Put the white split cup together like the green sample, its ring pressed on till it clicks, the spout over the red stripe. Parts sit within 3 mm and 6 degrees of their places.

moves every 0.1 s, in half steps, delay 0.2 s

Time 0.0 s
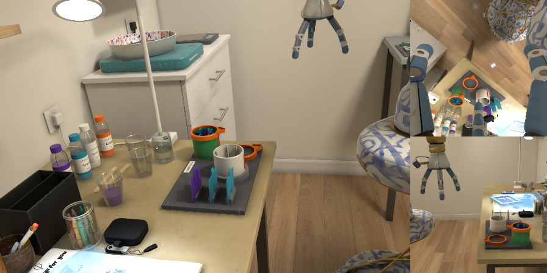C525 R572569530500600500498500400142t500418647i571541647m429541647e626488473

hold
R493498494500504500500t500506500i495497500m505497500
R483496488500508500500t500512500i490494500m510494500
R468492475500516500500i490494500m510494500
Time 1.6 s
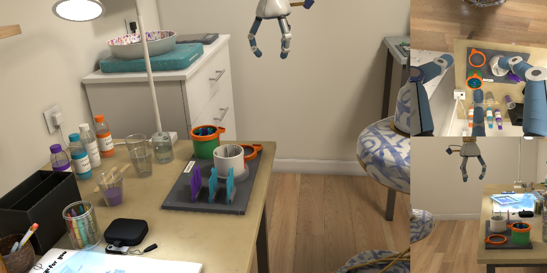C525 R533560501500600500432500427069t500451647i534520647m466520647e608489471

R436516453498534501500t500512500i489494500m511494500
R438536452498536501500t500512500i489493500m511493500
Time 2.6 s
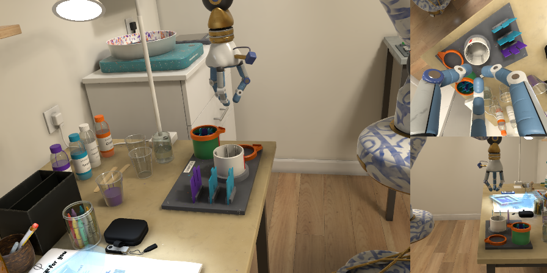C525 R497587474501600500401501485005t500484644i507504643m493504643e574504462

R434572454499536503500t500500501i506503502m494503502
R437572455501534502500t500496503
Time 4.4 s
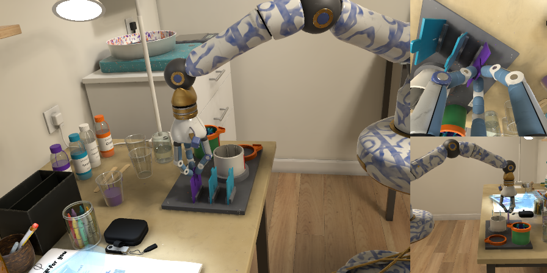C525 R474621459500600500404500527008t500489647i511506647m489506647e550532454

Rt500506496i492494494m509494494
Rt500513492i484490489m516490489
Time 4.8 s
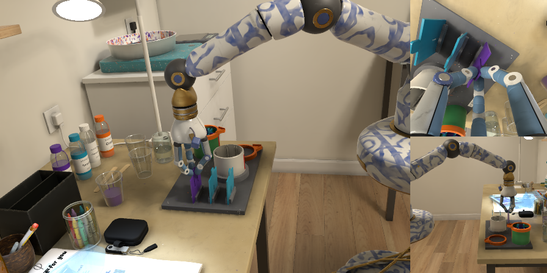C525 R474621459500600500404500527001t500490646i507505645m494505645e550532454

R500498500i485489489m515489489
R500490500
R501480502i486489489
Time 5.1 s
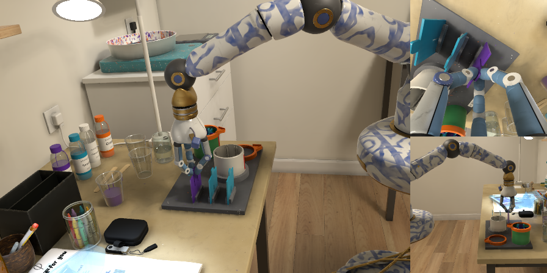C525 R474621459500600500404500527000t500491646i506504644m494505644e550532454

R505464506498508501500
R510450513497520499500t500517490m514488489
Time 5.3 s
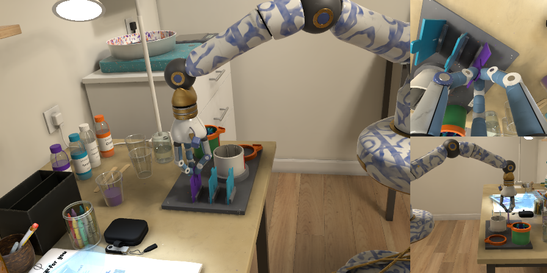C525 R474620459500600500404500527000t500491646i506504644m494505644e551532454

R521444521497538499500e523464498
R531442528497552499500e531456496
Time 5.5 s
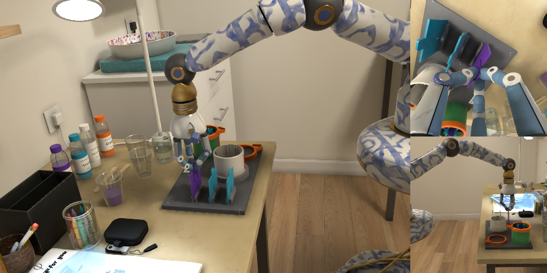C525 R474616459499600499405500531000t500491646i506504644m494504644e552528455

R534442530496558500500i487488490e536452501
R534446535496562500500
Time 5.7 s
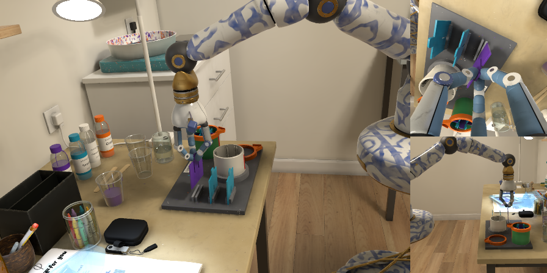C525 R476611461499600499409500542000t500491646i506504644m494504644e554526454

R534460535496562502500m513487490
R536474534496562502500
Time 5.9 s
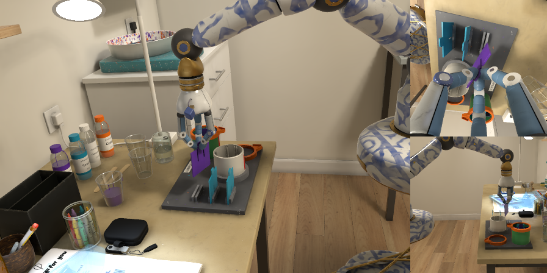C525 R480605464499600497421501561000t500491646i506504644m494504644e558521455

R538486533496562502500
R535494532497562504500
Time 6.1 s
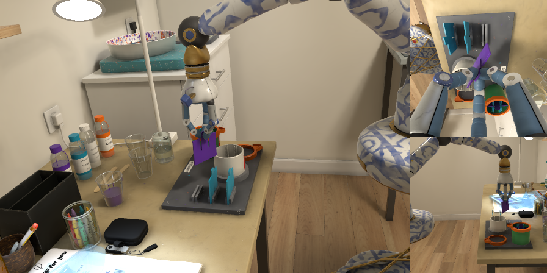C525 R485599469496600496442501581000t500491646i506504644m494504644e564514455

R535500532499562503500
R538502533499562503500i488487490m512486489
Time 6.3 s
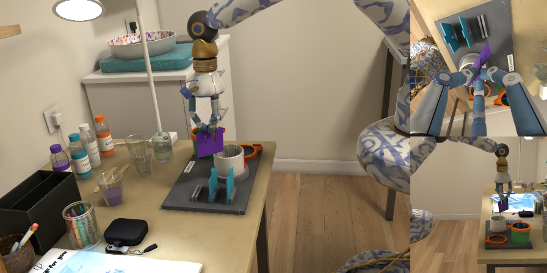C525 R488598472495600495458502591000t500491646i506504644m494504645e566512455

R535504532499560503500
R533504529499556503500
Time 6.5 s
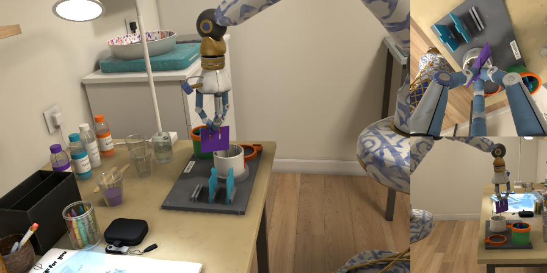C525 R491598476492600496480502598000t500491646i506504644m494504645e569509454

R524504522499542503500
R516502515501528502500
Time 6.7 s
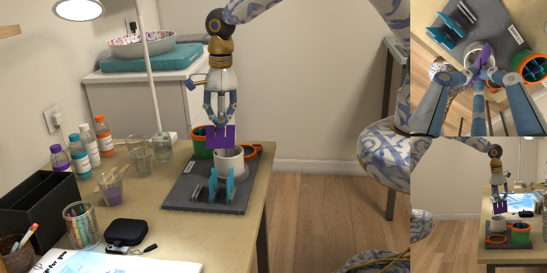C525 R496599480490599498509503600000t500491646i506504644m494504645e573506453

R508502507
hold
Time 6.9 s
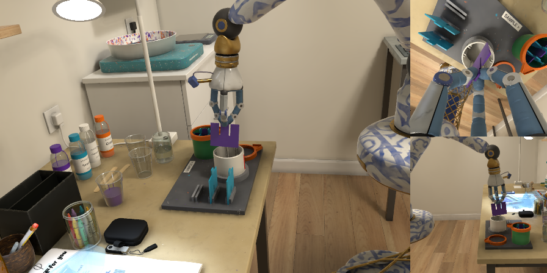C525 R499600482488599499523504597000t500491646i506504644m494504645e574505453

R500500500500500500500
Rt500518489i489487491m511486490
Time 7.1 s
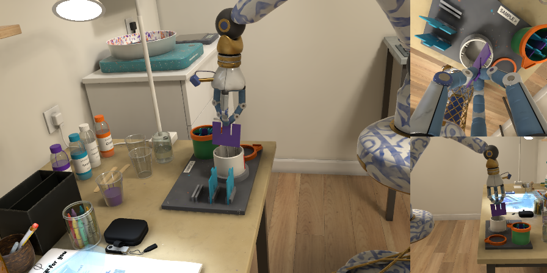C525 R499600483488599500526504596000t500491646i506504644m494504645e574505453

R500502500
R501508497501500497500
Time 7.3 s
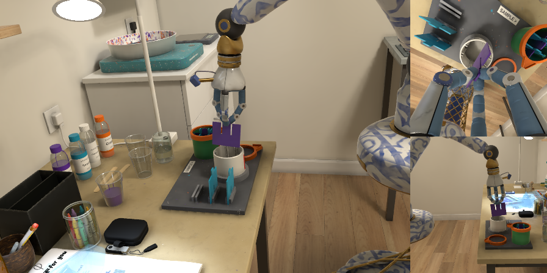C525 R499600483488599499526504596000t500491646i506504644m494504645e574505453

R502514495
R502516495
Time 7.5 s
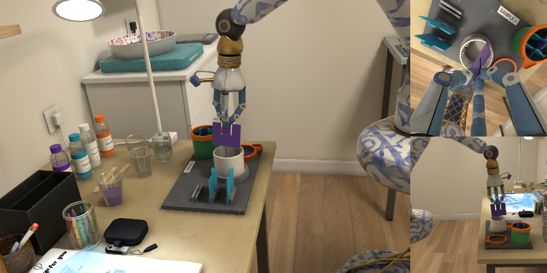C525 R499601482489599500526503596000t500491646i506504645m494504645e574506452

R504512498
R506506499
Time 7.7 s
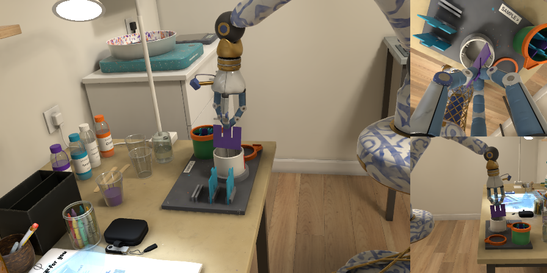C525 R499602482489599500526503596000t500491646i506504645m494504645e573506452

R506504499499500498500i490487491m510486490
R496508502498500490500
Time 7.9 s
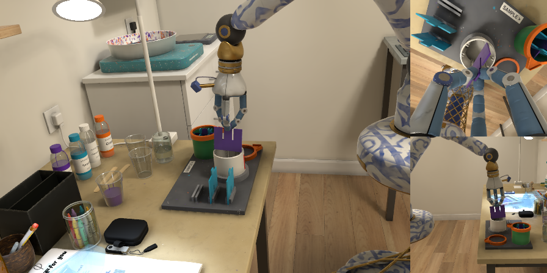C525 R500603482489599500526503596000t500491646i506504645m494504645e573506452

R486516504496500482500
R486528504495500485500
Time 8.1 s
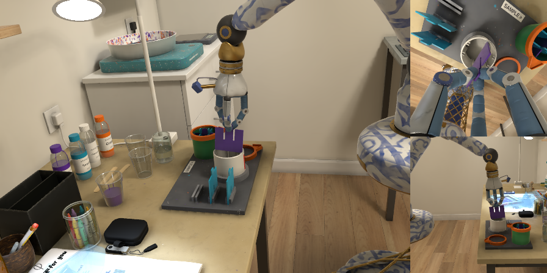C525 R500604482491600499526503596000t500490646i506504645m494504645e573506452

R493536503497500493500
R496544502i491487492m509486491
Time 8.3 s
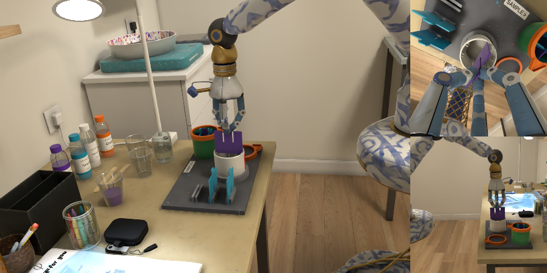C525 R498607482499600497527503596000t500490646i506504645m494504645e566512453

R498548501500500500500
R500544500e481522493
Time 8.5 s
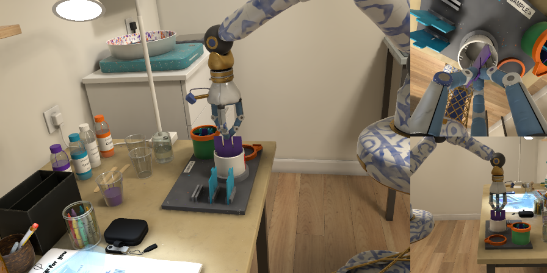C525 R498610482500600497527503596000t500490646i506504645m494504645e565513453

R500536500500500500500
R500526500
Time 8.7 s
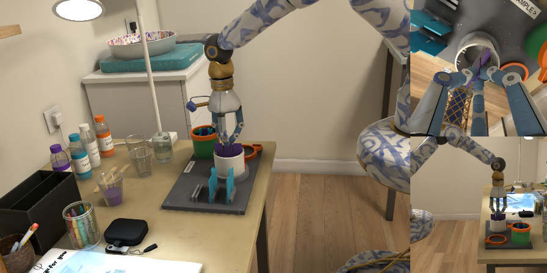C525 R498616482500600497527503596000t500490646i506504645m494504645e563515453

R501516502
hold
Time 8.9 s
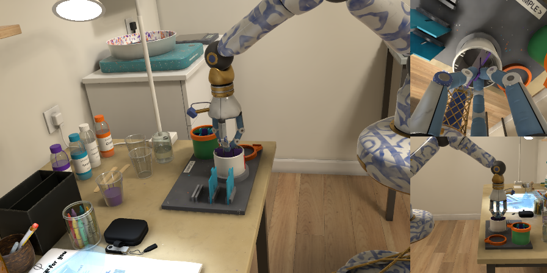C525 R498620482501600497527503596000t500490646i506504645m494504645e561518452

Rt500519488i492487492m508485491
hold
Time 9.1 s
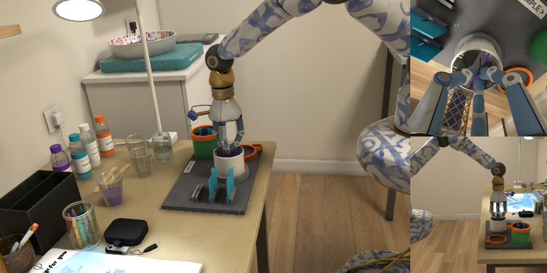C525 R498621482500600497527503596000t500490646i506504645m494504645e560518452

R500500500
Rt500515491i494490494m508492494
Rt500505497i498496498m502496498
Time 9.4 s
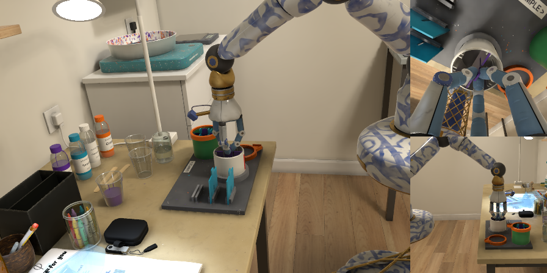C525 R498621482500600497527503596000t500490646i506503645m494503645e560518452

R500500500t500499500i501500500m499500500
R500496500t500499500i501501500m499500500
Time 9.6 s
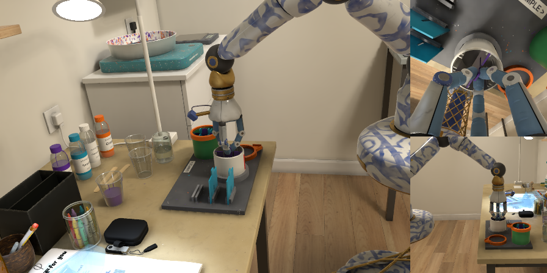C525 R498621482500600497527503596000t500490646i506504645m494504645e560518452

R500488500t500499500i502501500m498501500
R500476500500498500500t500499500i502501500m498501500
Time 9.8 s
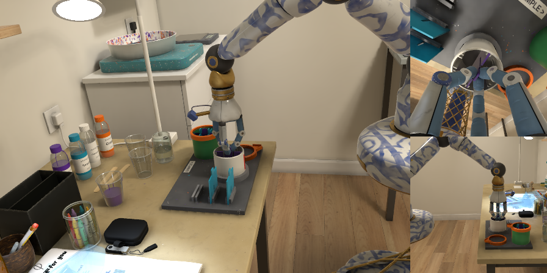C525 R498621482500600497527503596003t500488647i507504645m493504645e560518452

R499466498500492500500t500497500i504502500m496502500
R498466492502476499500t500497499
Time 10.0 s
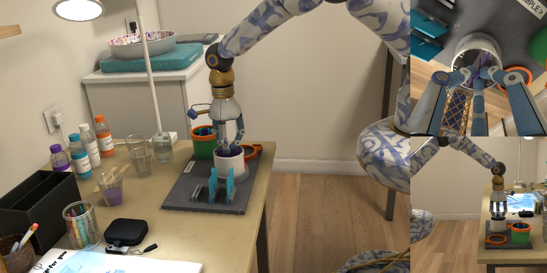C525 R498619482500600497526503596004t500487647i508505645m492505645e561518452

R499472483502458499500i502501500
R498482468503444501500m499500500
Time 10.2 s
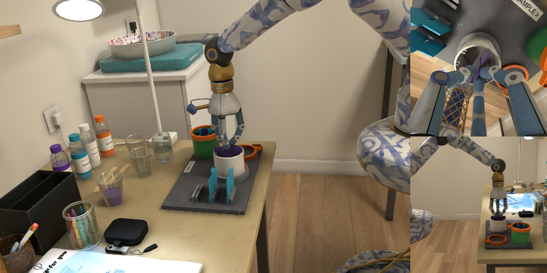C525 R498615482501600498518502598010t500485646i510506645m490506645e563516453

R498492459503436501500i502501501m498501501
R498496453503434501500t500499501i503501501m498501501
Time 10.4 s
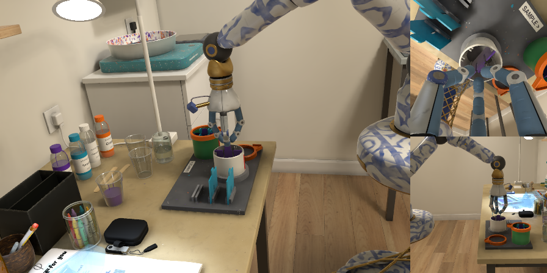C525 R498612479501600499498501600011t500484646i511507645m489506645e564514452

R499498450503434501500m497502501
R499500450503432501500i502501501
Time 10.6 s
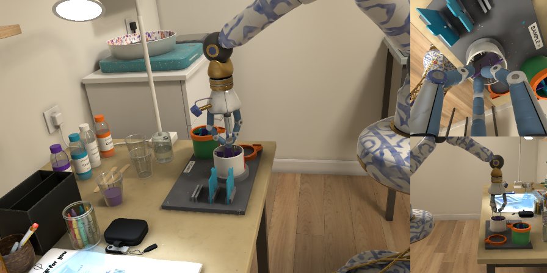C525 R497612473501600500472500596013t500484646i512507645m488507646e566513452

R499500450501432502500
R499500452501434502500i501501501
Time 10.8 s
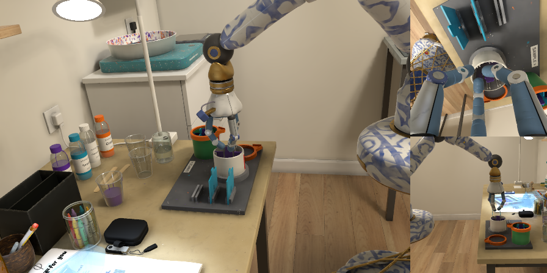C525 R497612469500600501454499589015t500483647i513507646m487508646e566512451

R499500452501434502500
R498498453501434502500
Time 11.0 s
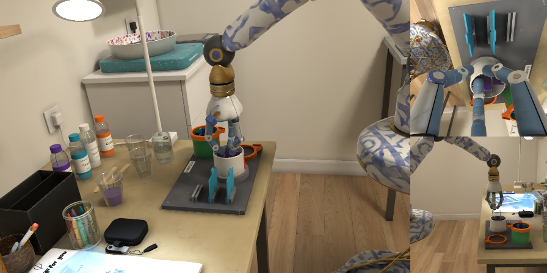C525 R497612463499600502428498570017t500483647i514508646m486508646e568511450

R497498457502440504500
R499500465499454503500
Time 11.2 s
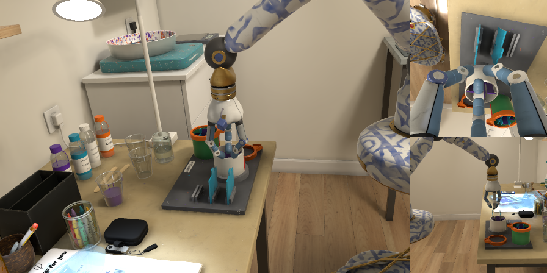C525 R497612457498600502413497549017t500483647i514508647m486508646e569510450

R501500478498470501500
R500500491500486500500
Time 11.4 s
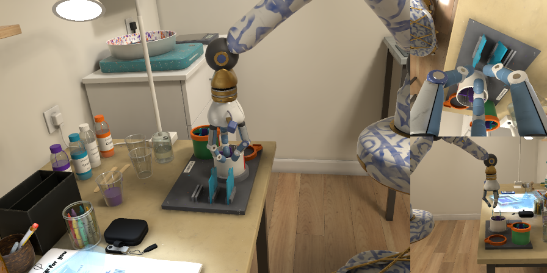C525 R497612453496600501405496532017t500483647i514508647m486508646e569510450

hold
R500500500
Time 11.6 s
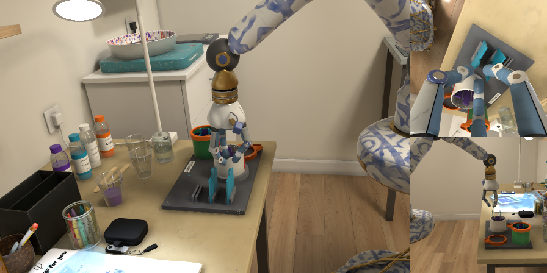C525 R497612452496600501404496526017t500483647i514508647m486508646e570510450

hold
R500502500
R498516501
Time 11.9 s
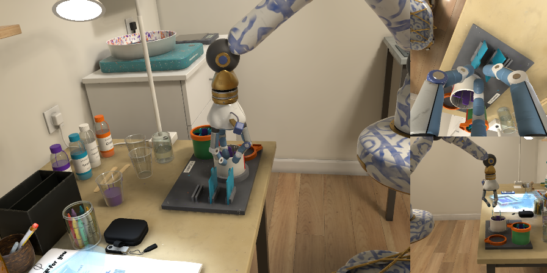C525 R497612452496600501404496526017t500483647i514508647m486508646e569510450

R497532504t500503500i497498500m501499501
R497538504t500505500i495497500m503498501
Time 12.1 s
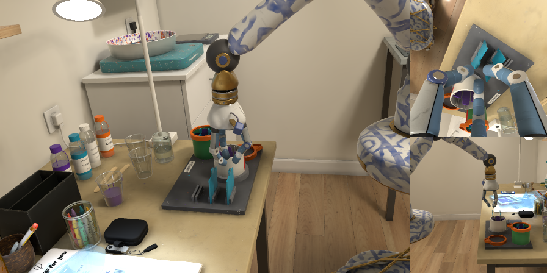C525 R497613452496600501404496526017t500483647i514508647m486508646e569510450

R498534501t500505500m504498500
R500522500t500505500i495497500m505497500
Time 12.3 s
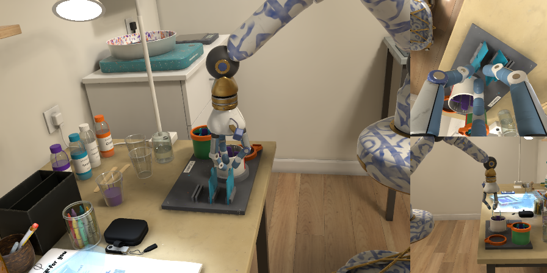C525 R496617452496600501404496526015t500484647i513508647m486508647e568511450

R500510500t500505500i495497500m505497500
Rt500501500i499499500m505497500
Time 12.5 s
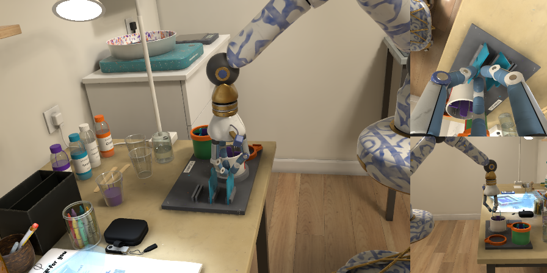C525 R496621452496600501404496526008t500488647i510506647m489506647e566513450

Rt500504498i496497497m504498497
Rt500510494i488492492m511493492
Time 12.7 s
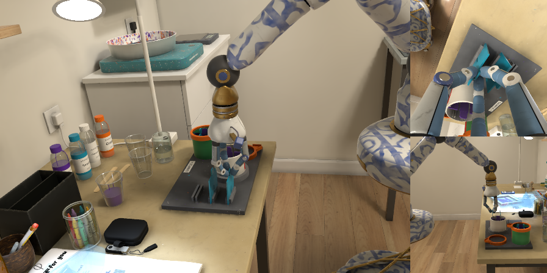C525 R496621452496600501404496526005t500489648i508505648m491506648e566514450

Rt500517490i481488486m517489487
Rt500518489i480487485m517488486
Rt500517490i482487486m517488487
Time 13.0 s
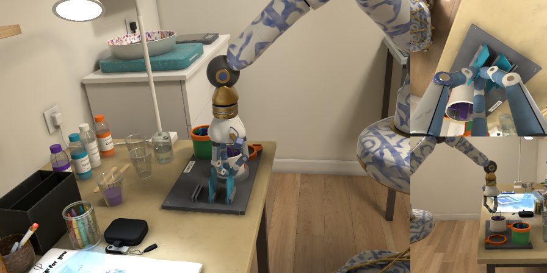C525 R496621452496600501404496526001t500490646i506505646m494505645e566514450

R500496500m516488488
R500484500
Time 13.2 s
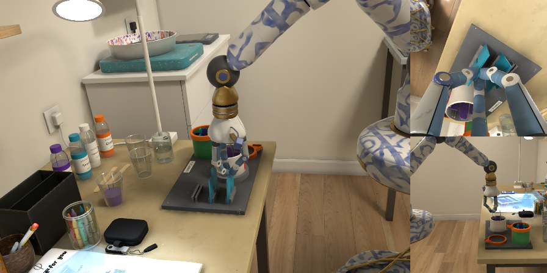C525 R496621452496600501404496526000t500491646i505504645m494505645e566514450

R501470502
R501444506498500501500e522478501
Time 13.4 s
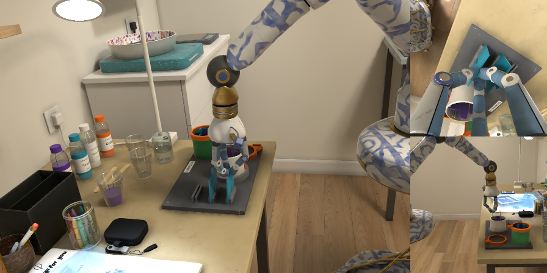C525 R496620452496600501404496526000t500491646i505504645m494504645e566513450

R501424517
R505414539495500498500i482488486m518489487
